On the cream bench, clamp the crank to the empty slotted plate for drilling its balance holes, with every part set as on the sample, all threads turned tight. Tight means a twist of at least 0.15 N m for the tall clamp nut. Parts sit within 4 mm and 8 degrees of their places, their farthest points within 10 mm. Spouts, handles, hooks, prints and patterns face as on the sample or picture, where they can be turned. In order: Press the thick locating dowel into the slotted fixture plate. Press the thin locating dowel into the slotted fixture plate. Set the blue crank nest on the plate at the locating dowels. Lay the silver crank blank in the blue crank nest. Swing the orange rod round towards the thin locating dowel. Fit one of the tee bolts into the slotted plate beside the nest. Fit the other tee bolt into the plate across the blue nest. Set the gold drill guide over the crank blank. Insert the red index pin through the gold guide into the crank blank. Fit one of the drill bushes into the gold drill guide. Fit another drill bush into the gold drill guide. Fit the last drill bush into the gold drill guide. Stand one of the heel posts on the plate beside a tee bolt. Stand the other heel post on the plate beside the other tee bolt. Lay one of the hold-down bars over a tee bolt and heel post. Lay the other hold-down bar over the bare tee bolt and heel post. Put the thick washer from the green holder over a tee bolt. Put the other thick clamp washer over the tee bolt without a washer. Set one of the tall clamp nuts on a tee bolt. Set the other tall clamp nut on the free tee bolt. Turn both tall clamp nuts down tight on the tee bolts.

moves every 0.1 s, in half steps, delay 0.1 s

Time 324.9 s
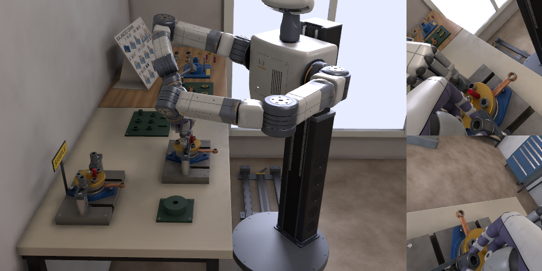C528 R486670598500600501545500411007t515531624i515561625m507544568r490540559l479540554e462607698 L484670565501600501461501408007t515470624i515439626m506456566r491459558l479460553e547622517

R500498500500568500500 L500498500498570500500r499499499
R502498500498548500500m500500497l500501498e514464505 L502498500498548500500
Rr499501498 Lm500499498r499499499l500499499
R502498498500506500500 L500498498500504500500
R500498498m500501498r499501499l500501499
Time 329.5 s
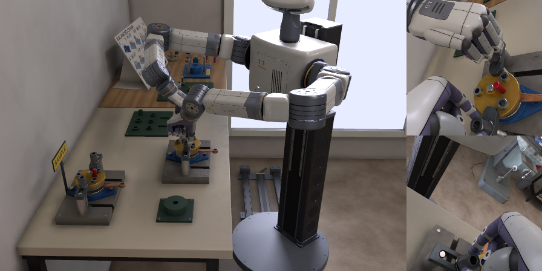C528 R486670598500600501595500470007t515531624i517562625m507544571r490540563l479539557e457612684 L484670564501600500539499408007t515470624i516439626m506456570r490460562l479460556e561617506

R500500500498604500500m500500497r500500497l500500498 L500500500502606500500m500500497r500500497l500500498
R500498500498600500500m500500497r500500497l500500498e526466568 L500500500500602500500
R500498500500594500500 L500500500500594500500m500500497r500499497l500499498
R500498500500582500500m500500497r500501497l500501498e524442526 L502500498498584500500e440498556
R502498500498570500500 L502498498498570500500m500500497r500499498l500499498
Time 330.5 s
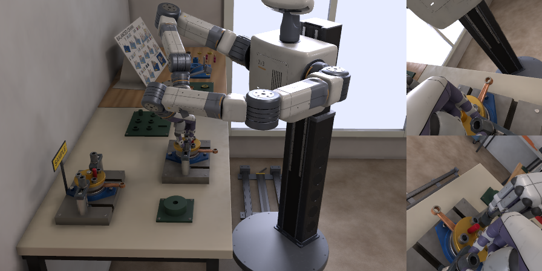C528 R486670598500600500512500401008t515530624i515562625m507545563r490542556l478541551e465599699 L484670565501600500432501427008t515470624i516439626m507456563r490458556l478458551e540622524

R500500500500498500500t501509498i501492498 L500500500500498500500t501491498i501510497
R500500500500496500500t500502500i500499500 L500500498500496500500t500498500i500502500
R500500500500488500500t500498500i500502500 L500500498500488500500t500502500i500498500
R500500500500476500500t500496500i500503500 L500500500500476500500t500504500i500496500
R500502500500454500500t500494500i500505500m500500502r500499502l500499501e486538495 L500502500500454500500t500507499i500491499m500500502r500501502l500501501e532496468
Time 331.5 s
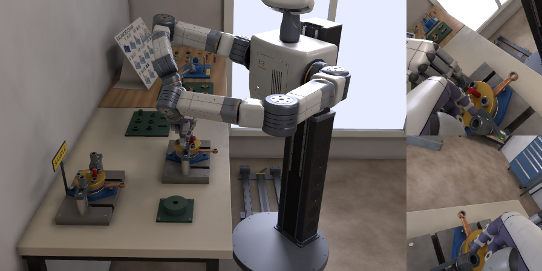C528 R486670598500600501574501433018t515524624i515570625m506544569r490541562l479539556e459611690 L484670564501600499497499400019t515477624i515430625m507456570r490460562l478460555e557619509

R500498498500396498500m500499503r500500502e484512411 L502498500500398502500i500501500m500501503r500500502l501500504
R500500498500406498500m500500502l500500502 L500500502500406502500r500500502l500500502e555440480
R500502500500412500500r500500502 L500500502500412502500r500500502e538416499
R500502502500422502500r500500502l500500502 L500498502502422502500r500500502
R500500502500430502500 L500498502502430502500e512410525
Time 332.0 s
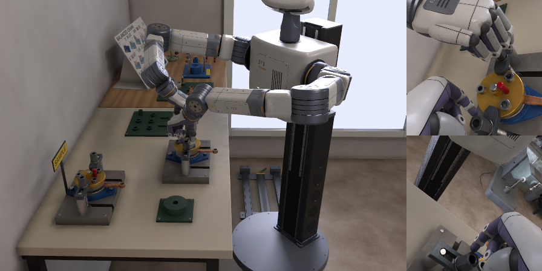C528 R486670598500600500599500513018t515523624i515570625m506543574r490540565l478539558e456613669 L484670564501600499573499432018t515476624i515430625m507457574r490460565l478461559e569602506

R500500500500436500500 L500500502500434500500
R500500500500436500500e505498448 L500500500500434500500
R500500500500436500500 L500500500500436500500
R500500500500450500500 L500498500500450500500
L498498500500472500500
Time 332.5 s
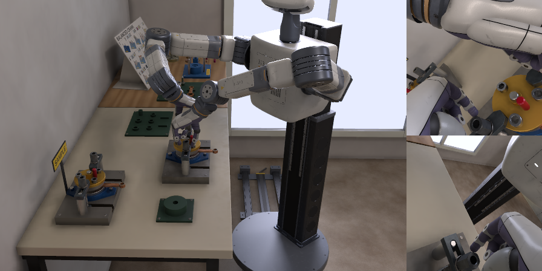C528 R486670598501600500576500565018t515523624i515570625m506543574r490541566l478539559e457614657 L485670564501600500598499482018t515476624i515430625m507457574r490460566l478461559e567585515

hold
hold
hold
hold
hold
L500502500
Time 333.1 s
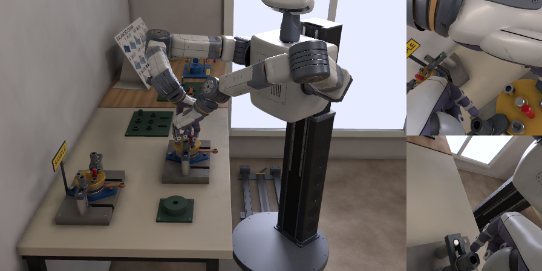C528 R486670598501600500572500569018t515523624i515570625m506543574r490541566l478539559e457614656 L484670564501600500599499489018t515476624i515430625m507457574r490460566l478461559e567585515

L502502500
hold
hold
hold
R500500500500502500500t500505500i500495500 L498500500500504500500t500496500i500505500
R500500500500508500500 L496500500500508502500
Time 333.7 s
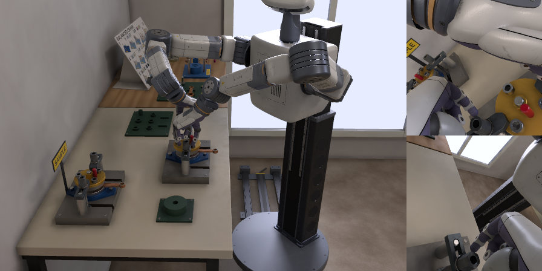C528 R486670598501600500572500569018t515524624i515570625m506543574r490541566l478539559e457614656 L485670564501600500599499489018t515476624i515430625m507457574r490460566l478461559e567585515

R500500500500516500500t500505500i500495500e499494508 L496502500500516502500t500496500i500505500
R500500500500524500500t500505500i500495500 L500502500500524500500t500496500i500505500
R500500500500538502500t500504500i500495500 L500500500500540500500i500505500
R500500500500554500500t500504500i500499500 L500498500502554500500t500496500i500505500e513560461
R498500500500562500500t501505498i500494498 L498500500502562500500t500498500i500503499e512602447
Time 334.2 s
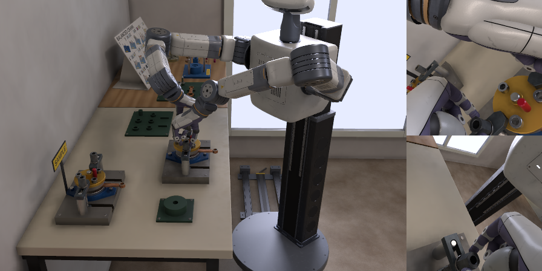C528 R486670598500600500586500551009t514530625i515564626m506543574r490541566l478539559e457614662 L484670565500600500594500466009t515471624i515437626m507457574r490460566l478461559e569591510

R498500498500568500500t502511496i502489496m500500497r500500497l501500498e496496556 L500502498500568500500t501492498i502508497m500500498r500500498l501499499e505618452
R500500500500574500500t502515495i502483494 L500502498500576500500t501486496i502513495m500500497r500500497l501500497
R500500502500582500500i502485495m500500497l501501497e501498572 L500500498500582500500t501484495i503515495m500500497l501500497
R500500502500590500500m500500497r500500497e507492583 L500500500500592502500i502515495m500500497r500500497l501500497
R498498500500598500500m500500497l500500498 L500500502500600502500m500500497r500500497
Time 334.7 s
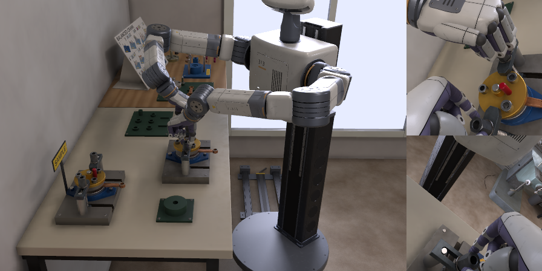C528 R486671598500600501598501478007t515531624i515562625m506544570r490541562l479540556e457613679 L484670564500600500547500411007t516470624i516439625m507457571r490460563l479461556e565615505

R498498500498602500500m500500497r500500497l500500498e518482591 L500500502500604500500m500500497l500500498
R500498500498602500500 L500500500500604500500m500500497r500500497l500500498
R500498502498600500500m500500497r499500497l500501498 L500500500498602500500e424510559
R502498500500594500500e525454548 L500500500498596502500m500500497r500499497l500499498
R502498500500584500500e524442526 L500498500498584500500
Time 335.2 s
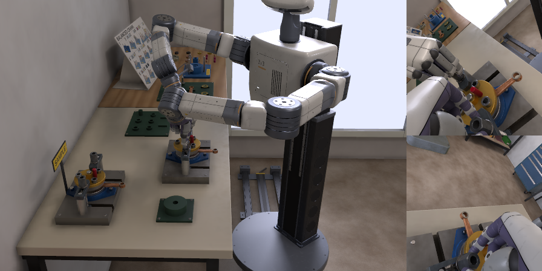C528 R485671598500600500552500414007t515531624i515562625m506544566r490540559l479541554e462606698 L484670565500600501468501405007t516469624i515438625m507457567r490460559l479461554e547622517

R502498498500570500500m500500497r500501498l500501498 L498500498498570500500m500500497r500499498l500499498
R502498498498544500500 L500500498498546500500
R500498500498520500500
Rt502515495m500501499r500502499 Lt500486496m500499499r500499499l500499499
hold
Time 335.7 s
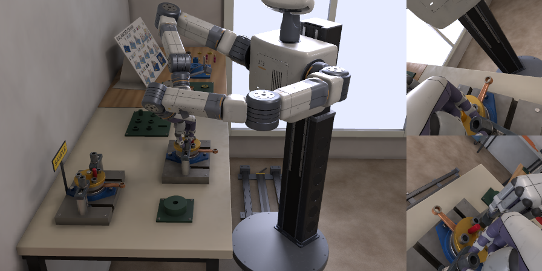C528 R486670598500600499512499401007t515531624i515562625m506544563r490541557l478542551e465599699 L484670565500600501432501427007t516469624i515438625m507457563r490459557l478459551e540622524

hold
Lr499499499
Rt501509498i501491498 Lt500491498i501510498r500499500
R500500498502498500500t500501500i500498500 L498500500500498500500t500499500i500502500r500500501
R500500500502492500500t500498500i500501500 L500500500500494500500t500502500i500498500r500501500
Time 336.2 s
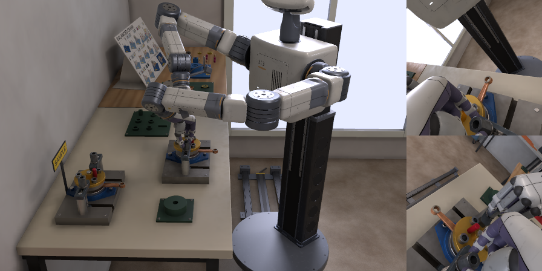C528 R486670598500600500513500401008t514530624i515563626m507545563r490543556l478542551e465599699 L484670565500600500432501427008t515470624i515437626m507456563r490457556l478458551e540622524

R500500500500484500500t500496500i500503500 L500502500500484500500t500504500i500497500
R500500500500470500500t500495500i500506500m500500502r500499501l500499501e492526501 L500502498500470500500t500506500i500494500m500500502r500501501l500501501
R500502500500448500500t501495500i500506500r500500503l500500503 L500500500500448500500i500494499r500500504
R500502500500430498500i500504500m500499507r500499504l501498505 L500500500500430500500t500503500m499502507r500501504l500501504e551494451
R500500500500416498500t500499500m500500506r500498507l500499503 L500500500500416500500i500499500m499502508r500501506
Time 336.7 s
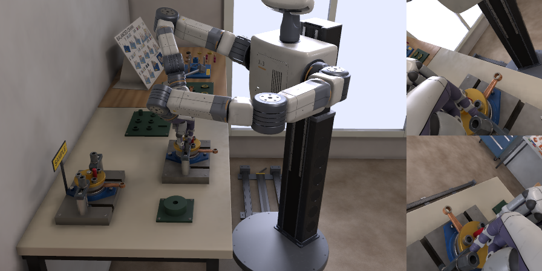C528 R486671598500600500545500411018t515524624i515569626m507544566r490542559l478541554e462606698 L484670565500600500461500408018t515476624i515430625m507456566r490459559l478460552e547622517

R500500500500404500500m500500506l501498504e476534446 L500500498500404500500m500501507l501501506
R500500498500396500500m500500502r500499505 L500498498500396502500m500500502r500500504l501500503
R502500498500392500500m500500502r500500502l501499503e478520410 L502498500500394502500m500499502r500500502l500500503
R502500498500398500500m500500502r500500502 L502500500502400502500r500500502l500500502
R500500500498406500500e492504415 L500500502502408502500e551434483
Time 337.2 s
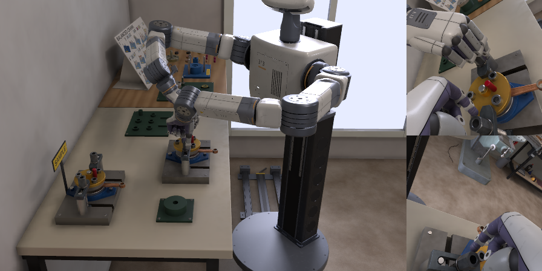C528 R486670598500600500598500479018t515524624i515570626m507544572r490540565l479539559e457613679 L484670564500600499546499411018t515476624i515430626m506457573r490460565l478460558e565616505

R500502502500414500500m500500502l500500501 L500500502502414500500m500499502
R500500502500424500500 L500498502500424500500l501501501e521410513
R500500500500430500500 L502498502500430500500
R498500500500434500500m500500501e506494440 L500498500500432500500
R498500500500436502500 L500500500502434500500
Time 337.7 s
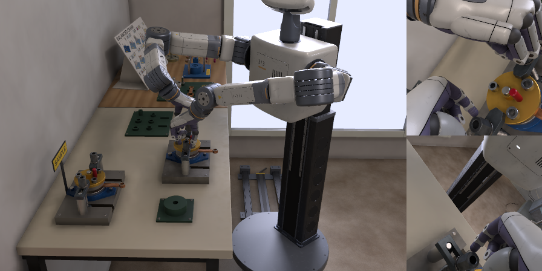C528 R486670598501600500589499545018t515524624i515570626m507544574r490540566l479539560e457614662 L484670564500600500592499460018t515476624i515430626m506456575r490460566l479461560e569595509

R500500500500438502500 L500500500502436500500
R500500500502460500500 L498498500500458502500
R500500500502484500500
L498500500500496500500
hold
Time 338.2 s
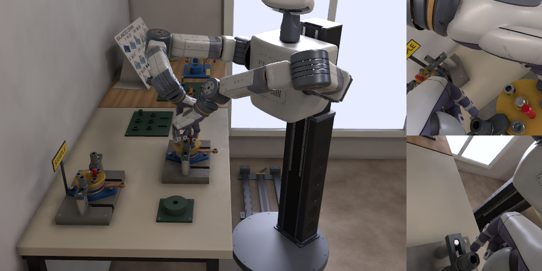C528 R486670598500600500572499570018t515524624i515570626m507544574r490540566l479539560e458614656 L484670564500600500599500489018t515476624i515430626m506456575r490460566l479461560e567589512

R500500500
R500500500500502500500t500504500i500495500 L500500500500502500500t500495500i500505500
R500500500500506500500 L500500500500506500500
R500500500500512500500t500504500i500494500 L500500500500512500500i500506500
R500500500500518500500t500504500i500494500 L500500500500518500500t500496500i500506500e504498498
R500500500500530500500i500494500 L500500500500530500500t500496500i500506500
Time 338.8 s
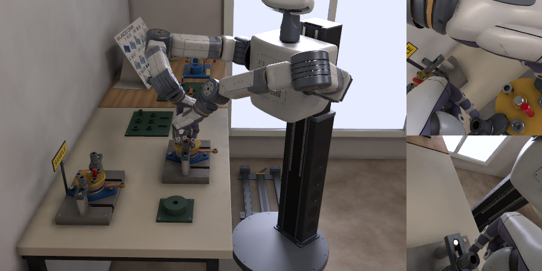C528 R486670598500600500577500564010t515529624i515564626m507544574r490540566l479539560e457614657 L484670564500600500598500482010t515472624i515437626m506456575r490460566l479461560e568589512

R500500500500548500500t500504500i500499499e496496536 L500500500500546500500t500501500i500502500e509532479
R500502500500560500500t501504499i501494498r500500499 L500500500500558500500t500495499i501507498m500500499l500500499e511576461
R498502498500566500500t502510497i502489496m500500497r500500497l500501498 L500502500500566500500t500488497i502512496m500500497r500500497l500500497
R498500500500570500500t503515495i503483494l501500497 L500502498500572500500t501483495i503516494l501500497
R500500500500574500500t502514496m500500497r500500497l501500497e499496568 L500500498500576500500m500500497r500500497
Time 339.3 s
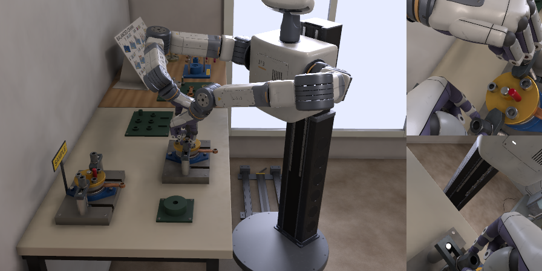C528 R486670598500600501599500511007t515531624i516562625m507544572r490540564l479539557e456614669 L484670564500600500573500431008t516470624i516439626m506456572r490460563l479461557e569605505

R500500502500584500500i502484495m500500497r500500497l501501497 L500500500500586500500t501483495i503516494m500500497r500500497l501499497
R500500500500594500500m500500497r500500497l501500497e508488587 L500500500500596500500t500484495m500500497
R500500500498602500500m500500497r500500497l500500498 L500500500500604500500i502517494m500500497r500500497l500500498
R498500502498604502500m500500497r500500497l500500498 L500500500500606502500m500500497r500500497l500500498
R500500502500602500500e523472576 L500500500500604502500e424520555
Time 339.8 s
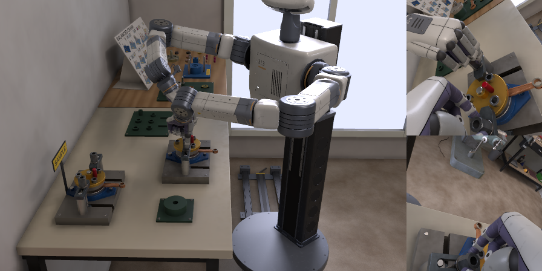C528 R486671598500600500579500438007t515530624i515561625m507544568r490540560l479539554e459611690 L484670565500600500504500400007t516469624i515438626m507456568r490460560l479461554e556621509

R500500500500596500500t502515495m500500497r500501498l500501498 L500500498500598500500m500500497r500499498l500499498
R500500500500590500500e526446538 L500500498498590500500
R500500500500576500500m500500497r499501498 L498500498498578500500m500500497r499499498
R502498500500560500500 L500500498498562500500
R502498500500534500500t502514496m500501498r500501499l500501499 L500500496498534500500t497486496m500499498r500499499l500499499
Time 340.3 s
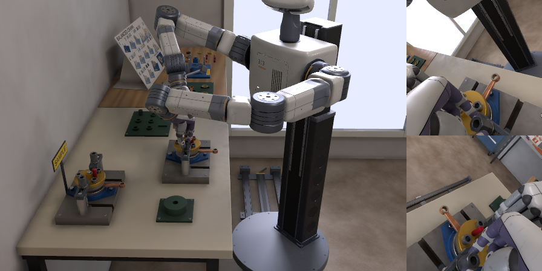C528 R486670598501600500518500402007t515530624i515561625m507544564r490541557l479540552e464600699 L484670565500600501436501424008t518469624i515438626m507456564r490459557l479460552e541623523

L500500496498512500500
R500500498
Rr499501499 Li503519494r499499499
Lt496485495i503520493
L500500496498510500500t498474490i506531486m500500501r500499500e493492508
L500500496498526500500t500464483i508540478
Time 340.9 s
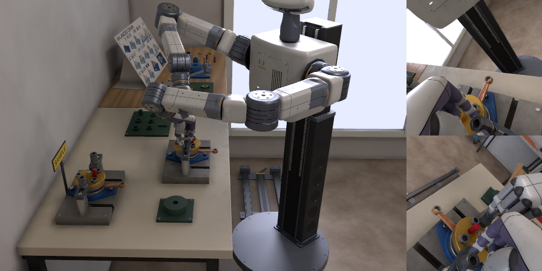C528 R486670598501600500513500401008t515530624i515561625m507545563r490542556l478541551e465599699 L484670565500600501431501428008t517469624i515437626m507455563r490458556l478459551e540622525

L500500496498526500500r500499500
Lt499466483i508540477m500500499
hold
Li508540478
hold
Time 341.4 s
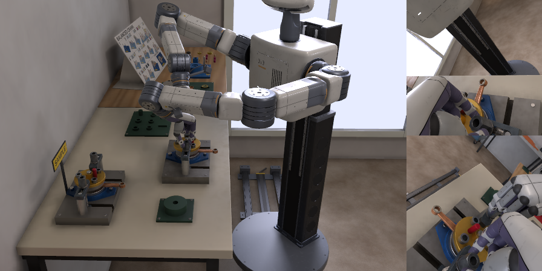C528 R486670598501600500513500401008t515530624i515561625m507545563r490542556l478541551e465599699 L484670565501600501422501437006t518467624i515437626m507455563r490457556l478459551e538622527

L502500498500504502500
L502500498500518502500
L500500496498528500500
L500500496498520500500t497467484
L500500496498508500500
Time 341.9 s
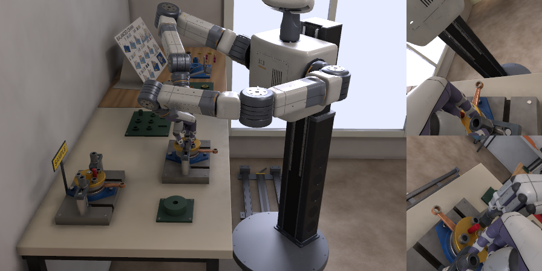C528 R486670598501600500513500401008t515530624i515561625m507545563r490542556l478541551e465599699 L484670565501600501415501448006t518467624i515437626m507455563r490457556l478459551e536622529

hold
hold
Rt502513496i502487496r500501500 L502498496t498470487i507537481
R500500500500496500500t501506498i501494498 Lt497486495i503518494
R500500500500488500500t500499500i500501500r500499500 L500498496t500501500i500499500
R500500500500476500500t500497500i500502500r500499500e496522502 Lt500502500i500497500
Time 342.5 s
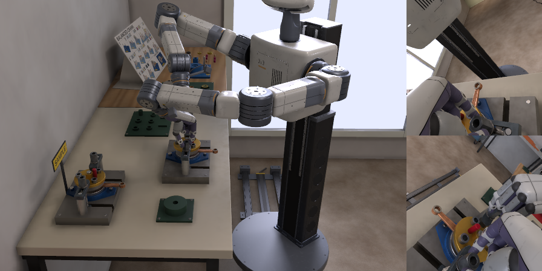C528 R486670598501600500516500401009t515529624i515562625m507545563r490543556l478541551e464600699 L484670565501600501414501449008t518468624i515436626m507455563r490457556l478459551e536622530

R500500498500454500500t500495500i500504500 Lt500504500i500496500e502488500
R500500500500434500500t500494500i500507500m500500502r500499502l500499502 Lt499509500i500493499m500500502r500502502l500501502
R498500500500420500500t500497500m500498506r500499506l500498505 L500498500t498508500m500501507r500501504l500502505
R500500500500408500500m499499506l500499504 L500496500t498505500i500496499m500501508r500503505l500501504
R500500498498400500500m499500506 L500488498i501500500m499501508r500501506
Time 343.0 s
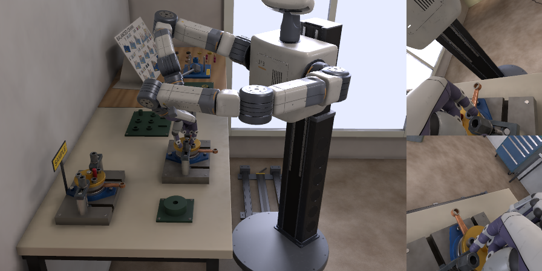C528 R486670598500600501562501421018t515524624i515569626m507544567r490541560l478540554e460609693 L484670564501600500414501449020t517477624i515428625m507456567r490459559l478460554e536620530

R500500498498394500500m500500506r500500502l501500502e479520418 L500472496500498502500i500501500l501500502
R500500498500394500500m500500502r500500502 L499460488500494502500t499500500r500499503
R502500498500394500500m500500502r500500502 L498456470500486500500m500500502r500500502l500500502
R500500500500394500500m500500502r500500502l500500502e494508403 L499460450500478500500i500501500r500500502l500500502
R500500500500394500500m500500502r500500502e502496406 L498462434500470500500
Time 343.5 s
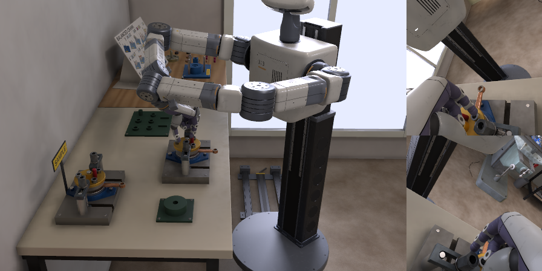C528 R486670598501600500600499503018t515524624i515570626m506544572r490541564l479540557e456614671 L484662560500600500418500443020t515477624i515428625m506457573r490460565l478460557e538616527

R500500500500400502500 L497462424500464500500
R500502500502416502500m500500501l501500501 L497462420500462500500l500500501
R498502500502440502500e507496452 L495464422500464500500
R498500500500468502500 L495466427500466500500
L496470438500470500500
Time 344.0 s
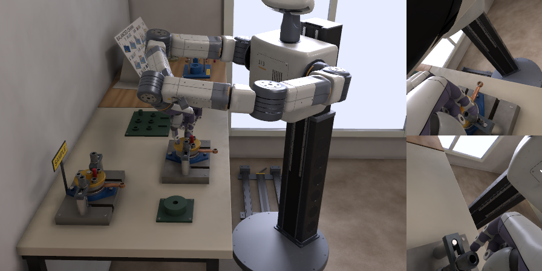C528 R486670598501600500573499568018t515524624i515570626m506544574r490541566l479539559e458613656 L483652541500600501439500420020t515477624i515429625m506457574r490460566l478460559e544613521

L497478454498478500500l501501500e506484496
L498488472498488500500e504484500
L499494488500494500500
L500498496500498500500
hold
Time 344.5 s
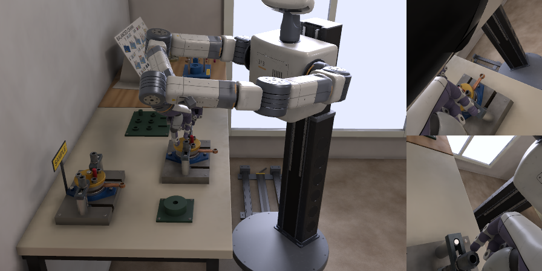C528 R486670598500600500572500570018t515524624i515570626m506544574r490541566l479539559e458613656 L482648532500600500452500412020t515477624i515429625m506457574r490460566l479461559e545610520

hold
R500500500500504500500t500502501i500496500
R500500500500510500500t500504501i500495500
R500500500500516500500t500504500i500495500
R500500500500526500500t500506500i500494500
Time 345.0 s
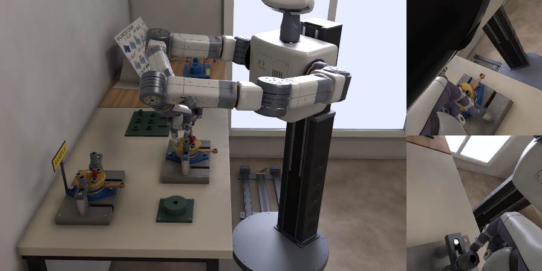C528 R486670598500600500575500566013t515526625i515567626m506544574r490541566l479539559e457614657 L482648532500600500451500413020t515477624i515429625m506457574r490460566l479461559e545610520

R500500500500556500500t500505500i500494500e495496540
R500502500500586500500t500504500i500496500
R498500502500602500500t501507498i501492498e494500586
R500500502500604498500t503521492i504477491m500500497r500500498l500500498
R500500502500606500500t505534485i507465483r500500497e506494597
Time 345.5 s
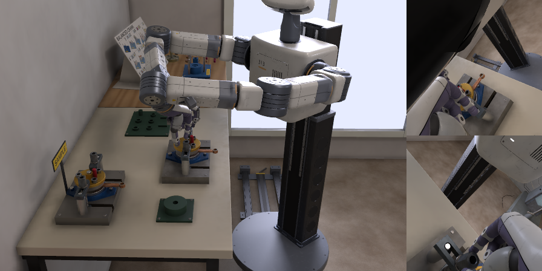C528 R486670598500600500600500509008t514530625i515564626m506544574r490541566l479540559e456614674 L482648532500600500451500413020t515477624i515429625m506457574r490460566l479461559e545610520

R500500502500604500500t506537482i507462479m500500497l501500497
R500500500498606500500t506537482m500500497r500500497e518482591
R500498500498606500500m500500497r500500497l501501498
R500498500498600500500m500500497l500500498
R500498500500596500500t507536482m500500497r500500497l500500498e527452550
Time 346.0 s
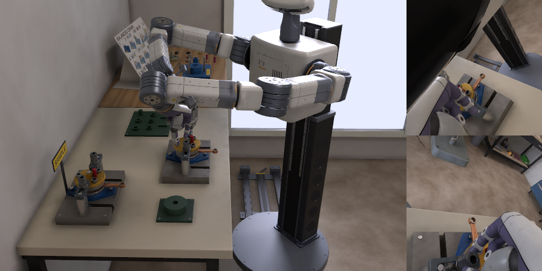C528 R486671598500600501567500426005t513532624i516562625m507544569r490541561l479540555e461609695 L482648532500600500451500413020t515477624i515429625m506457574r490460566l479461559e545610520

R500498500500584500500
R500498500500574500500t509536482m500500497r500501497l500501498
R500498498498548500500
R498498498498522500500t512536482m500500497r500501498l500501498
R498498500500506500500
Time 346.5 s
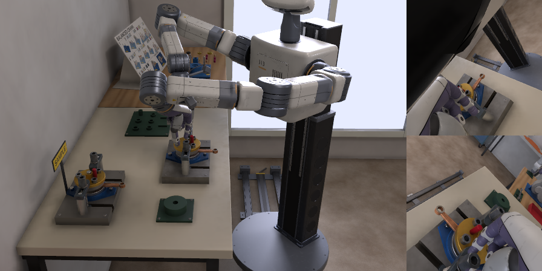C528 R486671598500600500514500401005t509532624i517561625m507544565r490541558l479541552e465600699 L483648532500600500451500413020t515477624i515429625m506457574r490460566l479461559e545611520

hold
Rt514537482m500501499r499501499l500501499 L500500500
R498498500500506500500
R498498500502520500500t515537481i506464480r500501499e498504500
R498498500502528500500
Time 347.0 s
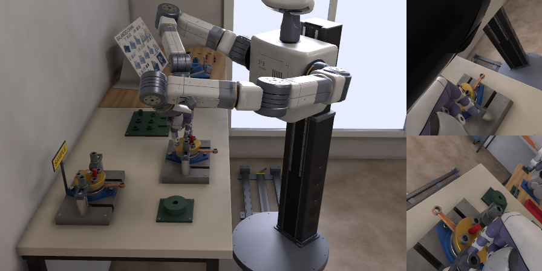C528 R486671598501600500510500401006t510532624i517561625m507545563r490542556l478542551e465600699 L482648532500600500451500413020t515477624i515429625m506457574r490460566l479461559e545610520

R498498500500520500500
hold
Rt516538481i506464481
hold
Rt515534485i505467483
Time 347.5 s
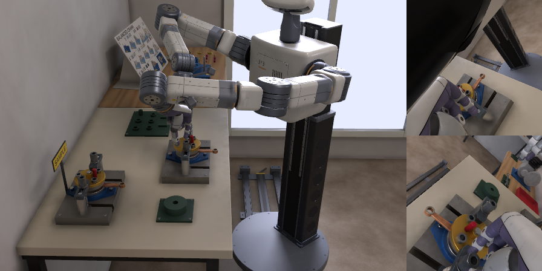C528 R486671598501600500499500400006t510532624i517561625m507545563r490543556l478542551e464600699 L482648532500600500451500413020t515477624i515429625m506457574r490460566l479461559e545610520

Rt507517495i501484494
Rt499500500i500501500
Rt499498500i500502500
R500498500t500496499i501504500
R500498500t502491500i500509500m500499504r500498502l500499501
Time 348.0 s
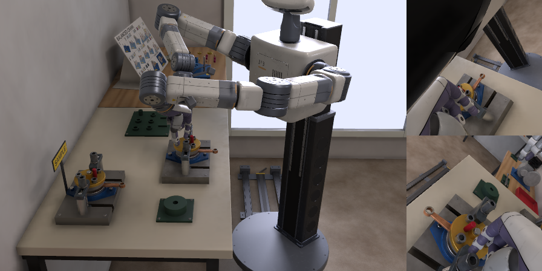C528 R486670598501600500499500400011t510529624i517565626m507545563r490543556l478542551e465600699 L482648532500600500451500413020t515477624i515429625m506457574r490460566l479461559e545610520

Rt504492500i499509500m500498507r500498506l501498505
R500496500t504495501i499504500m500498507r500500505l500498504
R500488502t503499500m500500506r500499503l501498504
R502474506t502501500i499498499m500501504r500500502l500499504
R503460514t501501500i499499500m500501503r500500502l501500504
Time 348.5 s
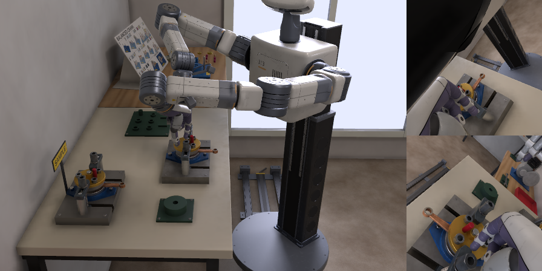C528 R486668598501600500499500400020t514522624i516571625m507543572r490540562l479539556e465600700 L482648532500600500451500413020t515477624i515429625m506457574r490460566l479461559e545610520

R504452534r500500502
R504452560r500500502
R505454580r500500502l500500501
R506454591500500500500r500500502
R506458593
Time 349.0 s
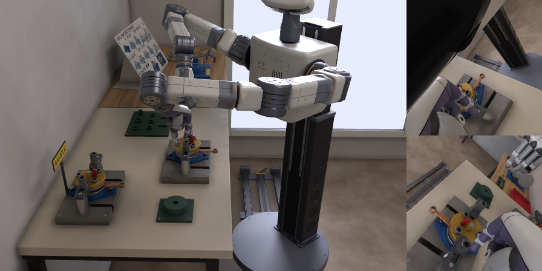C528 R487654616500600499498499400020t515523624i515571626m507544574r490541565l479539560e474606720 L482648532500600500451500413020t515477624i515429625m506457574r490460566l479461559e545611520

R506458589
R505468571
R505478550
R500488526
R499494510
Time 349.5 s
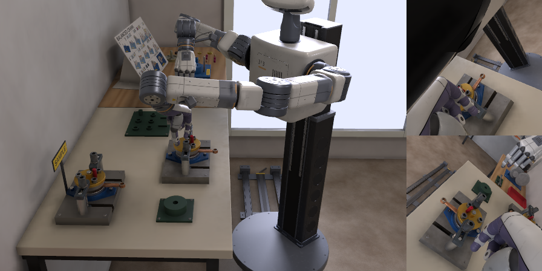C528 R488648630500600499499499400020t515523624i515571626m507544574r490541565l479539560e484619734 L482648532500600500451500413020t515477624i515429625m506457574r490460566l479461559e545611520

hold
hold
hold
hold
hold
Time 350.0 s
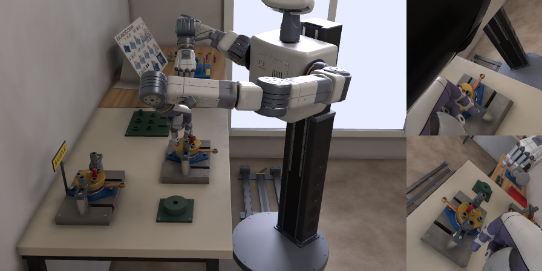C528 R488648630500600500499500400020t515523624i515571626m507544574r490541565l479539560e484618734 L482648532500600500451500413020t515477624i515429625m506457574r490460566l479461559e545610520

hold
hold
hold
hold
hold
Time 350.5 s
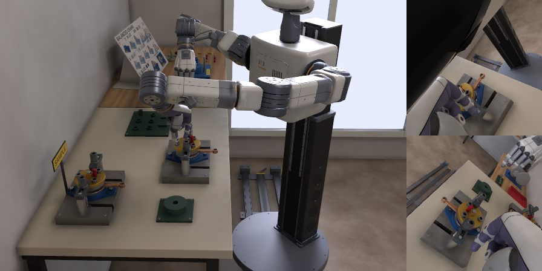C528 R488648630500600500498500400020t515523624i515571626m507544574r490541565l479539560e484618734 L482648532500600500451500413020t515477624i515429625m506457574r490460566l479461559e545610520

done
